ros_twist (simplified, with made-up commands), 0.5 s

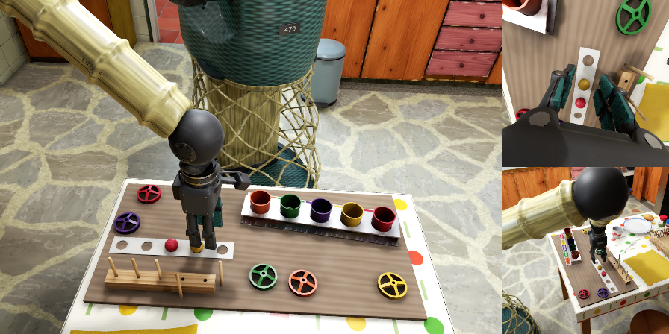R 613 -349 777, 1 1 -100, 87 -49 0, 43. Camera 1096 -446 1401, -68 26 -68, 35 94 2

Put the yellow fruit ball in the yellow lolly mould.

twist: {linear: {x: -0.001, y: -0.012, z: -0.022}, angular: {x: 0.01, y: 0.00, z: -0.02}}
gripper: {position: 0.043}
